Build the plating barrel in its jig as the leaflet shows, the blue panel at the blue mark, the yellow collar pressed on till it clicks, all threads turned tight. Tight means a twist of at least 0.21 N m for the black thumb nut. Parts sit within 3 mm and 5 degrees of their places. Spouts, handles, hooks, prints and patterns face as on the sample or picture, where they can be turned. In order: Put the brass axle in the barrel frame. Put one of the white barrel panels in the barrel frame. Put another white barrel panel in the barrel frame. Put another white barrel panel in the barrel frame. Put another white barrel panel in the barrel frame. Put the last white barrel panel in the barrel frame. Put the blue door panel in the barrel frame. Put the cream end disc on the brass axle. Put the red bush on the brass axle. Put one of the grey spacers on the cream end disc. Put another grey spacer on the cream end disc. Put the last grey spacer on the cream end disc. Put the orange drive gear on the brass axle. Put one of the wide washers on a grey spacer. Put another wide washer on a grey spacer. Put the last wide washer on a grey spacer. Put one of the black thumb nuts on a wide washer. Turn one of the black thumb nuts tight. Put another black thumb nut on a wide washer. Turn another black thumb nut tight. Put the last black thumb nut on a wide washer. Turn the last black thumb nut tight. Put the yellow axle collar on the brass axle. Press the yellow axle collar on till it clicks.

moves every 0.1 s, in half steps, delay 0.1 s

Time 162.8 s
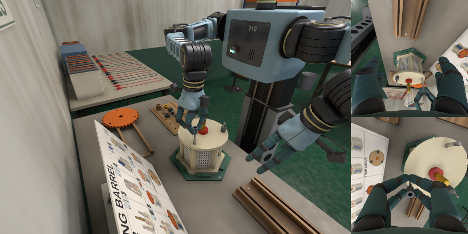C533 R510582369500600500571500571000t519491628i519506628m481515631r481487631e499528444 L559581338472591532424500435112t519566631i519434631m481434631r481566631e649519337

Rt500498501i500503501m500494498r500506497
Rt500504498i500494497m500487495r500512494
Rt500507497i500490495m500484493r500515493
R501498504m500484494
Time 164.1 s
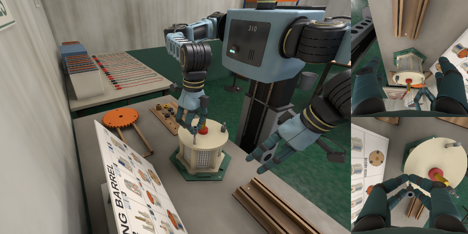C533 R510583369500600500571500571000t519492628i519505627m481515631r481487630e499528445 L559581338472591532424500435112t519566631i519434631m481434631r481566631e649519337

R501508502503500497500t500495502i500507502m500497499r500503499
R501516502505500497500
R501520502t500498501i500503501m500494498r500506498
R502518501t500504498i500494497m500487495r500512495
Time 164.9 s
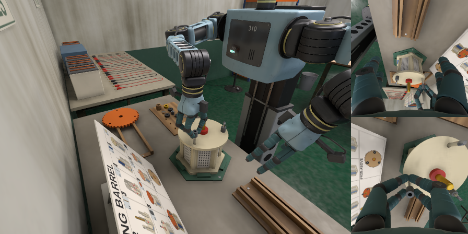C533 R510586369501600503571497571000t519492628i519505627m481515630r481487630e500530443 L559581338472591532424500435112t519566631i519434631m481434631r481566631e649519337

Rt500495502i500507503m500497499r500503499
R501500504
R501510504t500501499i500499499m500491496r500509496
R501522502t500507497i500491495m500485493r500516493
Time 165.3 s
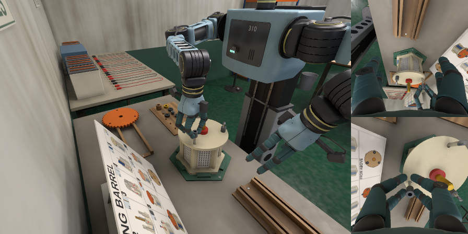C533 R510587369501600503571497571005t519488630i519510629m481515631r481486631e500530444 L559581338472591532424500435112t519566631i519434631m481434631r481566631e649519337

R499532502i500490495
R499538502i500493497m500485494
R501534502t500500501i500499500m500489496r500511496
R501526502t500495502i500507503m500497499r500503499
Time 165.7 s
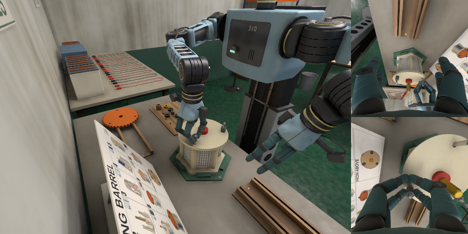C533 R510593369501600503570497571000t519492629i519506627m481515630r481487630e501533443 L559581338472591532424500435112t519566631i519434631m481434631r481566631e649519337

R501516502
Rt500498500i500503501m500494498r500506498
Rt500504498i500494497m500488495r500513495
Rt500507497i500490495m500485494r500516493
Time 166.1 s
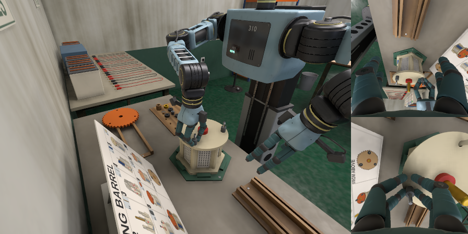C533 R510595369501600503571497571003t519489629i519509629m481515630r481487630e501534443 L559581338472591532424500435112t519566631i519434631m481434631r481566631e649519337

Ri500491496m500485494
Rt500503499i500495498
Rt500496502i500505503m500495499r500505499
Rt500495502i500506503m500496499r500503499
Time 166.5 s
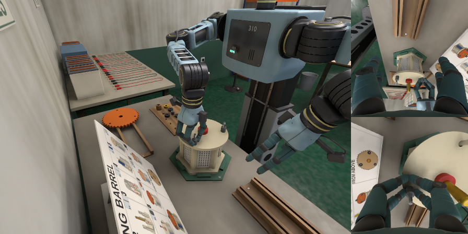C533 R510595369501600503571497571000t519492628i519506627m481515630r481487630e501534443 L559581338472591532424500435112t519566631i519434631m481434631r481566631e649519337

Rt500492502i500509503m500499500r500499500
Rt500491502i500512502m500504500r500494500
Rt500491502i500511502m500505501r500493501
Rt500494501m500506500r500493500
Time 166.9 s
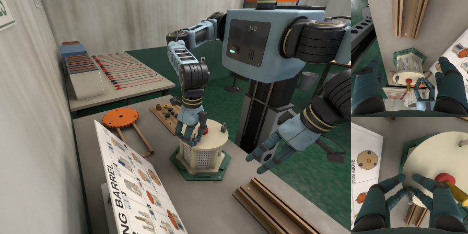C533 R510595369501600503571497571019t519482631i519517630m481518631r481483631e501534443 L559581338472591532424500435112t519566631i519434631m481434631r481566631e649519337

Rm500503500r500496500
R501488504
R501470504
R499442510499502498500
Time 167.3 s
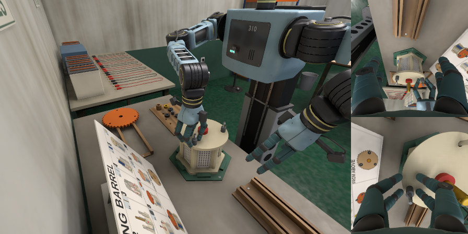C533 R510593369501600503571497571026t519479631i519521631m481521631r481479631e501533444 L559581338472591532424500435112t519566631i519434631m481434631r481566631e649519337

R497414520497504497500
R492408547492510492500
R484424585487518488500
R478454618483524485500
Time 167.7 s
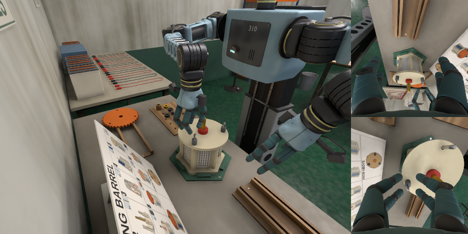C533 R508579377505600497575498566026t519479631i519521631m481521631r481479631e493528451 L560581338472591532424500435112t519566631i519434631m481434631r481566631e649519337

R475482638481526485500
R475504644481526485500
R475520644481526485500
R476528642481526487500
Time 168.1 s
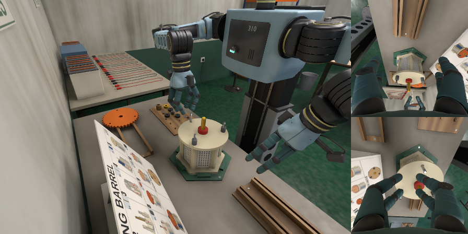C533 R504578397511598485583499556026t519479631i519521631m481521631r481479631e483532479 L559581339472591532424500435112t519566631i519434631m481434631r481566631e649519337

R476536642483524487500
R478540643483524487500
R478542643482524489500
R478544641480524489500
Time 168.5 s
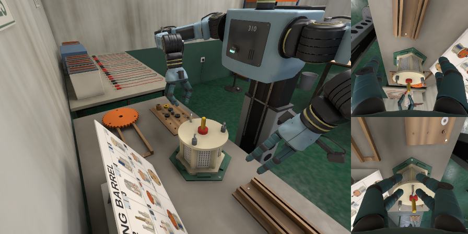C533 R500584419514595472590499543026t519479631i519521631m481521631r481479631e486537510 L559581338472591532424500435112t519566631i519434631m481434631r481566631e649519337

R477546639480526491500
R477552637479524493500
R478558633481524493500
R479566629481524495500
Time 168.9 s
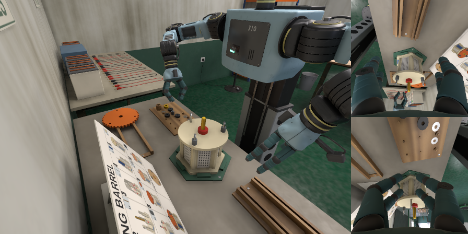C533 R496594444513589457596499529026t519479631i519521631m481521631r481479631e502533539 L559581339472591532424500435112t519566631i519434631m481434631r481566631e649519337

R479574621481522495500
R483586607483522495500
R486598587484518498500
R490596562488514499500
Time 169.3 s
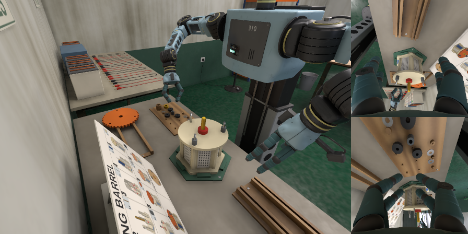C533 R494606459510584447598499518026t519479631i519521631m481521631r481479631e516526550 L559581339472591532424500435112t519566631i519434631m481434631r481566631e649519336

R493580533
R498554514498504499500
R501528504
hold
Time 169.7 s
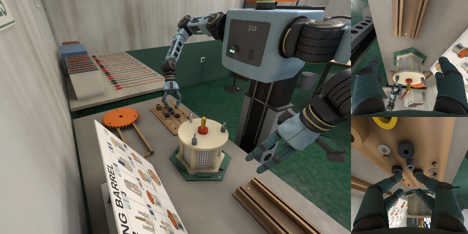C533 R493617463509583444599500515026t519479631i519521631m481521631r481479631e516528550 L559581339472591532424500435112t519566631i519434631m481434631r481566631e648519336

hold
R502500501
hold
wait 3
R501500498
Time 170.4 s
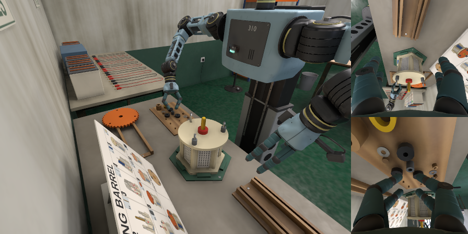C533 R493618463509583445599499514026t519479631i519521631m481521631r481479631e515528550 L559581339472591532424500435112t519566631i519434631m481434631r481566631e648519336

hold
hold
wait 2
R504512501
R504526499499502502500
